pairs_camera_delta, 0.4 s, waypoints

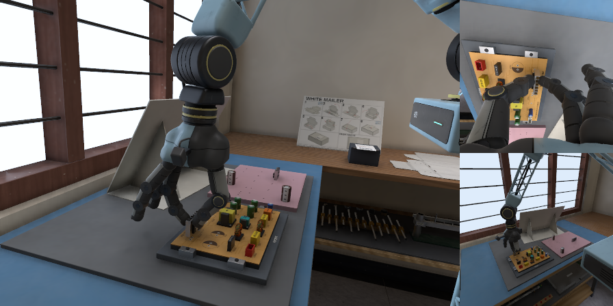R -71 116 574, -10 96 25, -96 -16 23, 4, tips 0 -14 175, 30 95 176, 0 13 177, -30 95 177. Base. Camera 330, 6 -97 -23

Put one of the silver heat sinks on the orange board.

position x=+0 y=-4 z=-1 rotation rx=+0.0 ry=+0.0 rz=-0.1 grip=-4 thumb thumb_x=+0 thumb_y=+8 thumb_z=-4 index index_x=+0 index_y=+0 index_z=+0 middle middle_x=+0 middle_y=-13 middle_z=-5 ring ring_x=+0 ring_y=+0 ring_z=+0 | base forward=+0 left=+0 turn_left=+0.0
